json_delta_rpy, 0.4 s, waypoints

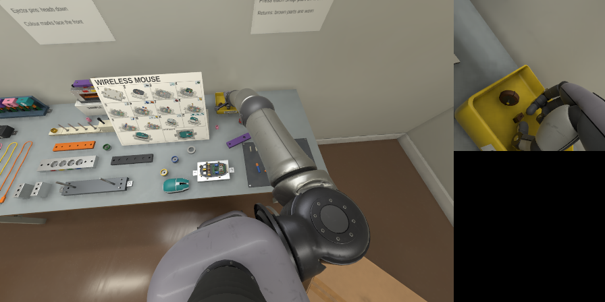R 695 -233 7, 14 -2 -99, 98 -14 14, 6, tips 15 26 91, 15 52 92, 5 36 59, -8 34 53. Base. Head -20 64. Camera 110 -23 685, 42 -15 -90, -34 -94 0

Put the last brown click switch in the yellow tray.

{"arm": {"position": {"x": -1.0, "y": -0.1, "z": 19.3}, "rotation": {"roll": 0.0, "pitch": 0.1, "yaw": 0.3}, "thumb": {"thumb_x": 0.1, "thumb_y": -0.3, "thumb_z": 0.0}, "index": {"index_x": 0.1, "index_y": 0.2, "index_z": -1.1}, "middle": {"middle_x": 0.0, "middle_y": 0.0, "middle_z": 2.7}, "ring": {"ring_x": 0.0, "ring_y": 0.1, "ring_z": 2.4}}, "base": {"forward": 0.1, "left": 0.0, "turn_left": 0.0}}
